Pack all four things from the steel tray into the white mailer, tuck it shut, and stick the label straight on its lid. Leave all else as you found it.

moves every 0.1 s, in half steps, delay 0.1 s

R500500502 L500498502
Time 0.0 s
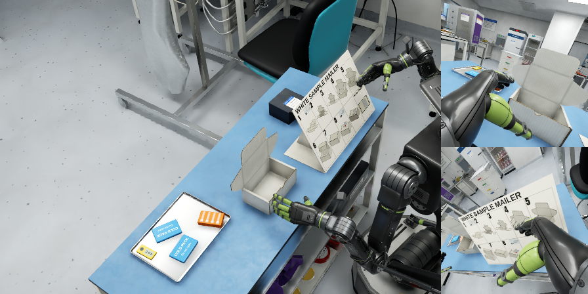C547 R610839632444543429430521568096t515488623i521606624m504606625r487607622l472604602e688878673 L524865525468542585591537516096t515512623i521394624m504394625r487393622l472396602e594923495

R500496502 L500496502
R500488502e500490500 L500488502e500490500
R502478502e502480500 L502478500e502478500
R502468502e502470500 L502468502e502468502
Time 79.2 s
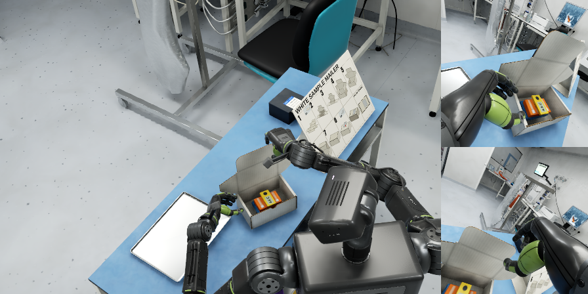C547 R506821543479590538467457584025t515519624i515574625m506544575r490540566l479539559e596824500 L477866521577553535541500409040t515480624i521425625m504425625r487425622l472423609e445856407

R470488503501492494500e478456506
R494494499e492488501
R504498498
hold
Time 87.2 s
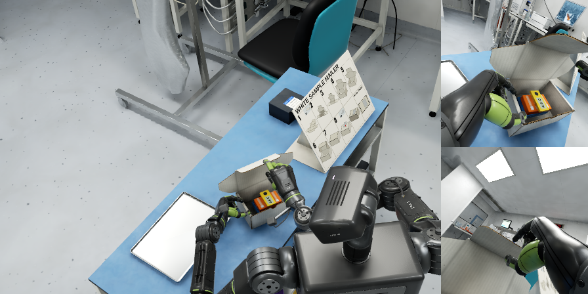C547 R505840535459540582484408536021t515524624i515575625m507544567r490541560l479540555e605832498 L483873524577553534540500408028t516483625i515423626m506456574r490460566l479461559e450860410

R593466530444492523500m499501504r500500504l500500502e604472501 L469458473500498500500t500499500i500501500
R589480556434492528500r500500502l500500502e608466496 L456450478498490502500t501498500i500502500
R576498568432492528500t500499500e594462492 L449442492496482504500
R565514581432490528500r500500501e577462489 L443436511495474508500t501499500
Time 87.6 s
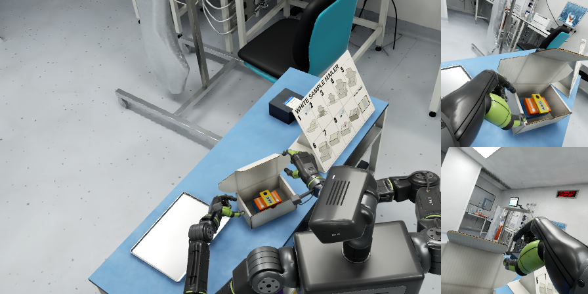C547 R520834537450558565493423563024t515520624i515575625m506544573r490540565l479539558e626827498 L478867520577554535542500409031t514485625i514421626m506456574r490460566l479461559e445855406

R556524587434490528500e557462491 L442436523495468508500
R550526584438492526500e538460497 L448438527495468508500
R545524576444494523500e521442506 L454442524495472508500
R540524567452494520500e507438511 L460450520495474507500
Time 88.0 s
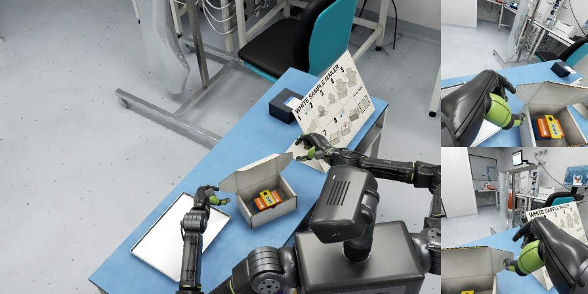C547 R532839554435570528499462593025t515519624i515575625m506544574r490540566l479539559e639818496 L465854524565559548559499420029t515484625i515422626m506456574r490460566l479461559e442853411

R533518557461494517500 L467460515497478506500
R528514544469496513500 L477468510498484504500
R516504523483500508500 L488480505498492502500
R507500505
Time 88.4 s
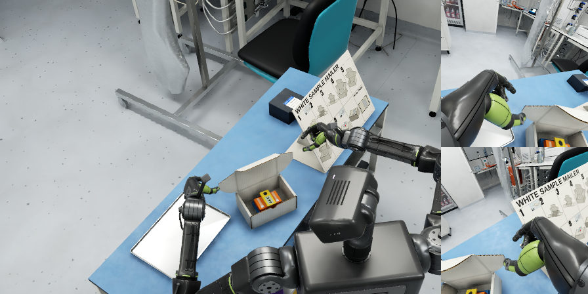C547 R540845568424565499497497600025t515519624i515575625m506544574r490540566l479539559e640807498 L455844529552564557573500432029t515484625i515422626m506456574r490460566l479461559e440851418

hold
hold
hold
hold
R502498498 L502498500
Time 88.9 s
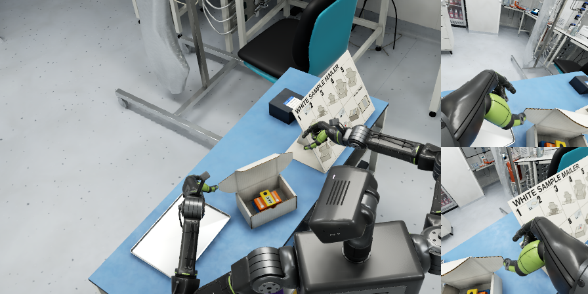C547 R540845569423564498498500600025t515519624i515575625m506544574r490540566l479539559e639806499 L454843529551564557574500433029t515484625i515422626m506456574r490460566l479461559e439850418

L504498500
hold
hold
R500500496t500501500 L504500500t500499500i500503500
R490508495t500504500i500497500 L510510505t500495500i500506500
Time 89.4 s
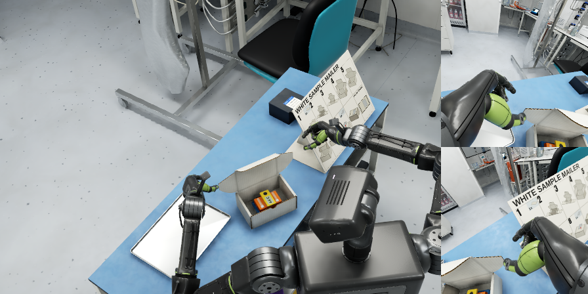C547 R540845569423564498498500600025t515519624i515575625m506544574r490540566l479539559e639806499 L455844529551564557574500433029t515484625i515422626m506456574r490460566l479461559e439850419

R477520492500498500500t501513498i501488498m500500498r500500498l500500498 L519520514
R465530491t500505499i500495499m500500501r500501500l500499500 L526530524t500499500
R459536490t500512497i501488497m500500498r500501498l500500498 L533534527t501494499i501508499m500500499r500499499
R459534488t499494501i499504501m500500502r500500501l500500501 L534532525500498500500t500498500i500501500m500500501r500499500
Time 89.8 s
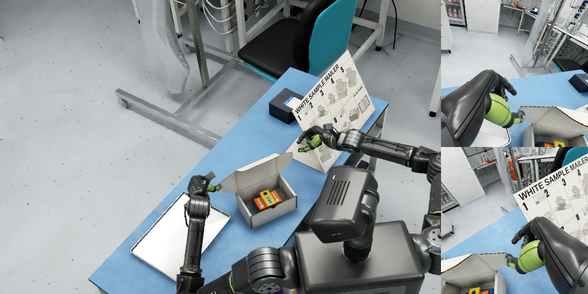C547 R535849568423564497497500600013t516528623i516567624m506544573r490540565l478539558e636809500 L458848533551565557574500433023t515480625i515427626m506456574r490460566l479461559e442853421

R465526485 L534526519m500500501
R473518486t500492502i499507502 L529518513
R481514490 L521510508
L512504503
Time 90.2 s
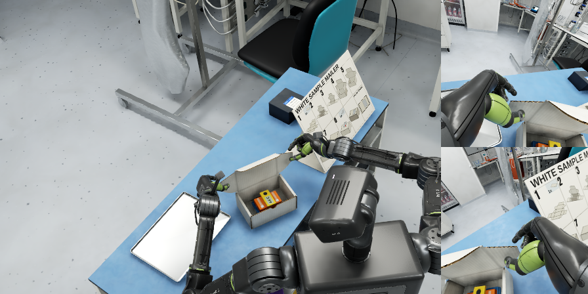C547 R527856565423564497497500600020t515523624i515571625m506544574r490540566l478539559e630815500 L465855538551564557575500433020t515478625i515429626m506456574r490459566l479461559e447857425

hold
R502498498
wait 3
L500498498
hold
hold
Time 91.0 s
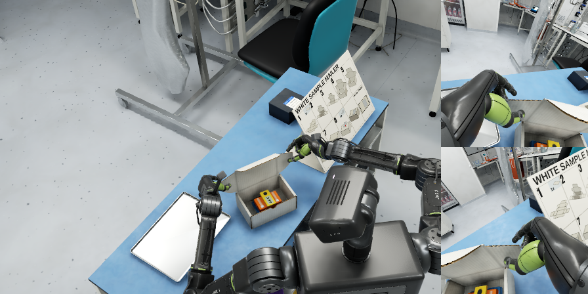C547 R526857565423564498497500600020t515522625i515571626m506544575r490540566l478539559e628817500 L466855538551564557575500433020t515478625i515428626m506456574r490459566l479461559e448858426

L502496498
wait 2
Rt500507500i500494500 Lt500494500i500507500
hold
Rt500506500i500494500 Lt500494500i500508500
Rt500505500i500494500 Lt500495500i500508500
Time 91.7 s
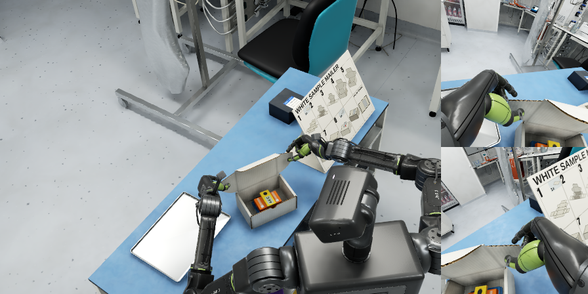C547 R526857565423564497497500600016t515526625i515568626m506544575r490540566l478539559e628817500 L466855538551564557575500433015t515475625i515432626m506456574r490459566l479461559e448858426

Rt500505500i501494500 Lt500495500i501507500
Rt500505500i501493500 Lt500495500i501508500
Rt500505500i501494500 Lt500495500i501508500
Rt499505500i500494500 Lt500495500i501507499
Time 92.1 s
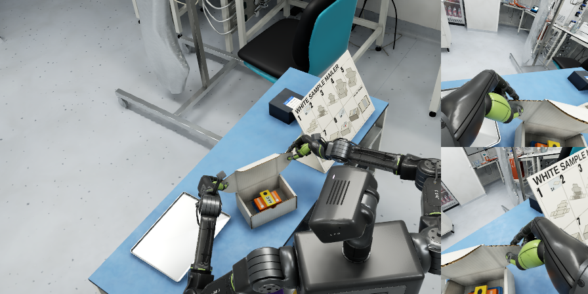C547 R526857565423564498497500600004t515533625i516560626m506544575r490540566l478539559e628817500 L466855538551564557575500433003t515467625i516442626m506456574r490459566l479461559e448858426

Rt499505500i500493500 Lt500494500
Rt500506500i501494499 Lt500497499i500503499
Ri500497499 Lt501488496i502511496m500500499r500500499l500500499
Rt502512496i502488496m500500498r500500499l501500499 Lt502478491i504521491m500500497r500500497l500500497
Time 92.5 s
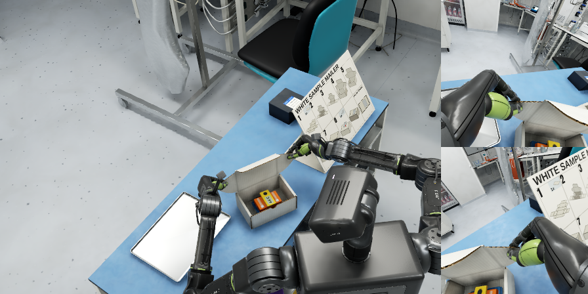C547 R526857565423564498497500600000t514538625i516554626m506544575r490540566l478539559e628817500 L465855538551564557575500433000t515464625i517448626m506456574r490459566l479461559e448858426

Rt503523490i504479491m500500497r500500497l501500497 Lt504470486i506527486l501500497
Rt504530485i505473486m500500497 Li505526486m500500497r500500497
Rm500500497r500500497l501500497 Lm500500497r500500497l501499498
Rt504529486i506471485m500500497r500500497 Lt504473487m500500497l500499498
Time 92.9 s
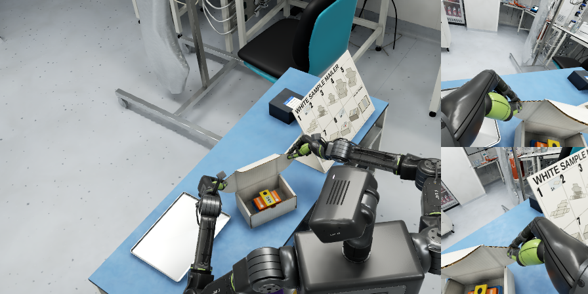C547 R526857565423564497497500600000t515539625i517551626m506544572r490540564l479539557e628817500 L466855538551564557575500433000t515463624i517451625m506456572r491459563l479461557e448858426

Rm500500497r500500497l500500498 Lm500500497r499500497l500500498
Rm500500497r500500497l500500498 Lm500500497l500500498
Lm500500497r500499497l500499498
Rm500500497r500501497l500501498
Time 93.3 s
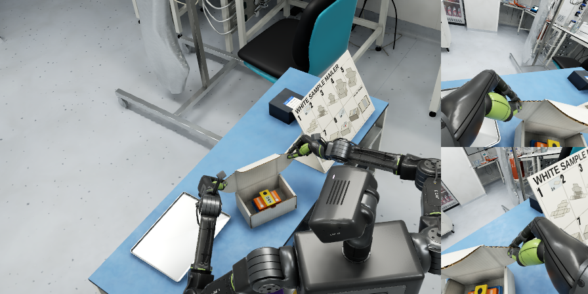C547 R526857565423564497497500600000t514540624i517552626m506544568r491540560l479539554e628817500 L466855538551564557575500433000t515462624i517451625m506456567r490459559l479460554e448858426

Lm500500497r500499498l500499498
R504496500m501500497l500501498
Rt505528486r499501499l500501499
Lt505473487m500499499r500499499
Rm500501499r499501499l500501499
hold
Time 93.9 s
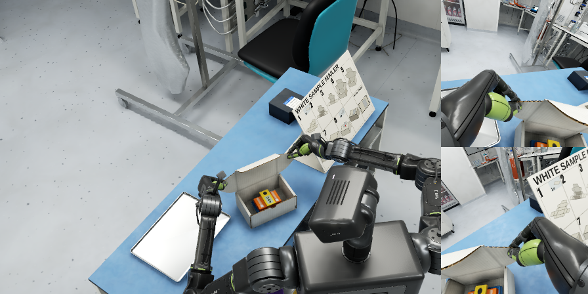C547 R526857565423564497497500600000t514540624i517551626m507544563r490542556l478542551e628817500 L466855538551564557575500433000t515462624i517451625m506455563r490458556l478459551e448858426

R504498498
R505498492500508500500 L505498493502492502500
R505500484500518500500 L511498487502482500500
R506500475500526502500 L517498482502474500500
R504500472500532504500 L518498480502468500500
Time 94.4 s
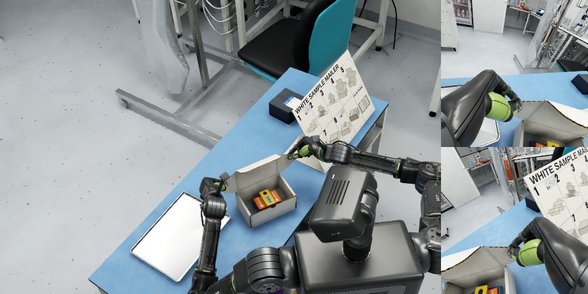C547 R526857564424564502503500600000t514540624i517551626m507545563r490542556l478542551e629820499 L466855537547564560579500438000t515462624i517451625m506455563r490458556l478459551e450860426

R501502470500534504500 L522498480504466498500
R497502468500534504500 L522498482504466498500
R493504464500534504500 L528500481504466498500
R490504461502532504500e469534491 L535500483506468499500
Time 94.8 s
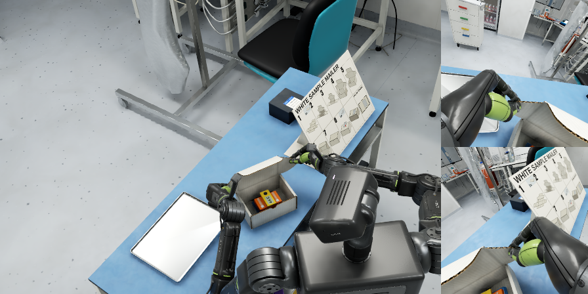C547 R527857559425562522528500596000t513541624i517552626m507545563r490542556l478542551e628830496 L469855534532562572591500459000t514461623i517450625m506455563r490458556l478459551e462868426

R486506457503530506500e465532491 L541502484506470499500t507474489
R484506457503526506500t507527487r500501500 L543504486506472499500
R485508463500522504500 L537502489506478497500
R488506473500516504500 L529502491504484498500
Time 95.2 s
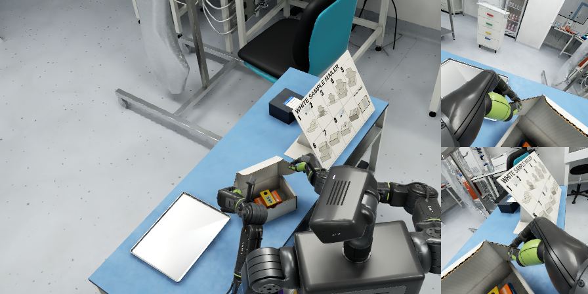C547 R526857552430559540549499587000t515541624i516552626m507545563r490542556l478542551e622837494 L474856530514559580598501482000t515461624i517450625m506455563r490458556l478459551e477874428

R490504483 L518500496502492500500
Le500500504
R495502492 L506498499
hold
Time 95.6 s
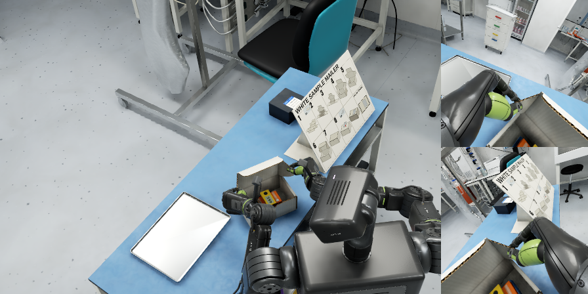C547 R525857550432557546556500583000t516540624i517552626m507545563r490543556l478542551e618840492 L477856529508557582600501490000t516462624i517450625m506455563r490458556l478459551e482875429

hold
hold
R491504487500500502500t503526488i505474487 L514500499502502500500t504476489i505524488
R484508479502500504500t503522491i504478490 L524502498506502499500t504480492i504520491r499499499
R476510474503500506500t503519493i504481492 L534506497508502499500t503483493i503517492e497500492
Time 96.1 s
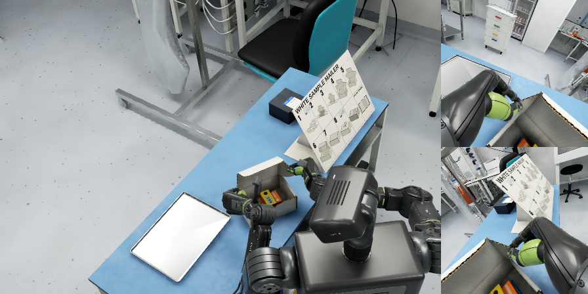C547 R525857549432556547557500582000t516540624i517552626m507545563r490543556l478542551e618841492 L478856529508557582600501490000t516462624i517450625m506455563r490458556l478459551e482875428

R471514472503500506500t502518493i503483493 L538510499508502499500t502485494i503515494e485498493
R471518472505498506500t501517494i503486495 L534514499510502499500t501486495i502513495e493500489
R473522472505496508500t500516494i503487495 L532518497510502499500t500487495i502512495e506504479
R483528471505496508500t499515495i502486495 L527524492508504497500t499487496e505504467
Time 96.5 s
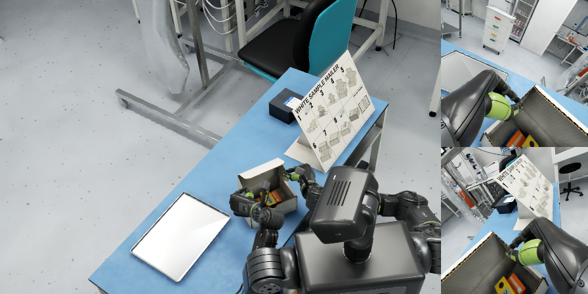C547 R521859545431551550558499581000t518538625i517553626m507545563r490543556l478542551e614844490 L484858529507551586600501491000t518464625i517449625m506455563r489457556l478459551e482875426

R496532472503496506500t496516495 L519530484506504497500i502511496e498502460
R504536476503496506500t496516494i500488495 L510534479506504499500t497485496i502509497e496500454
R508536479503496506500t497517494i501489496e518528474 L504534482506504499500t497486495e506500451
R511538483502496504500e519534466 L500534482506504497500
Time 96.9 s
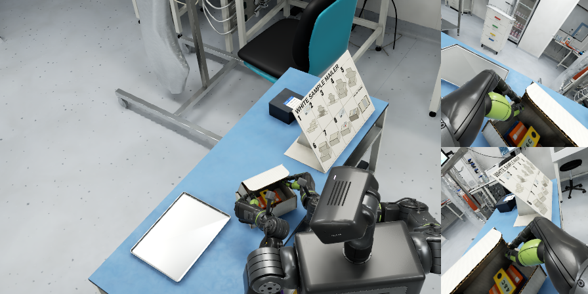C547 R521863541428547552559500581000t518536626i517552626m507545563r490543556l478542551e616849487 L487862526508547588600501491000t519466625i517449625m506455563r489457556l478459551e482876418

R511538487502496504500i502490497e517536462 L499534484504502498500
R511532491t500516495e513532467 L497528488504502500500t499487496
R507524493e510522475 L497520492
R501516494498496500500 L500512496
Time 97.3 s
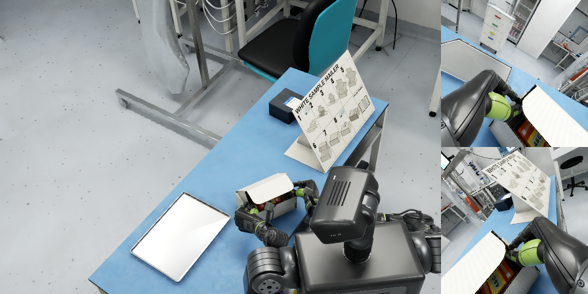C547 R524870539426542553558500581000t515536625i517552626m507545563r490543556l478542551e619856479 L486869522509543590600500490000t516465625i518449625m506455563r489457556l478459551e483875409

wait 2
R500504496
Rt501512497i501492498
Rt500504499i500498499
Rt500499500i500501500
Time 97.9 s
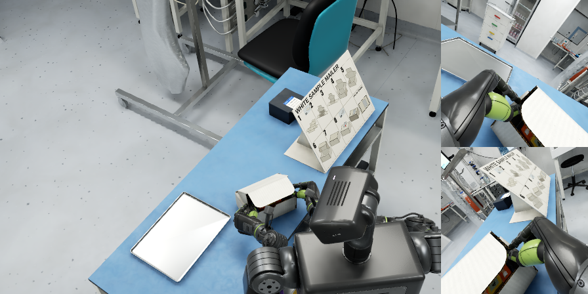C547 R524872538426542553558500582000t515536626i518552626m507545563r490543556l478542551e620857478 L486870521509542590599500489000t516465625i518450625m506455563r489457556l478459551e482875408

Rt500497499i500504500
R498502496t500496499i500506500
Rt499488499i498513499m500499505r500500503l500498504
Rt499491499i497519497m500498507r500499504l500499503
